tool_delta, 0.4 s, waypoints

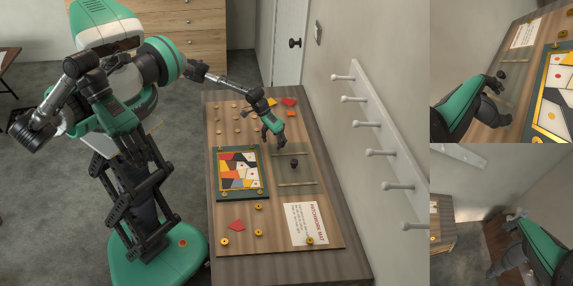R -220 680 764, 0 100 0, 74 0 -67, 96, tips 15 -12 123, 21 106 124, 4 106 125, -13 107 122, -28 104 102. L 198 1229 1385, 0 100 0, -78 0 63, 56, tips 15 -11 125, 24 -83 125, 6 -82 125, -10 -40 66, -21 -39 59. Base. Camera 1319, -2 66 75, 100 4 0

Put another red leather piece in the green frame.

R500500500500500500500 L384546500499499438501t500500500i500500500m500500500r500500500l500500500 B500500500
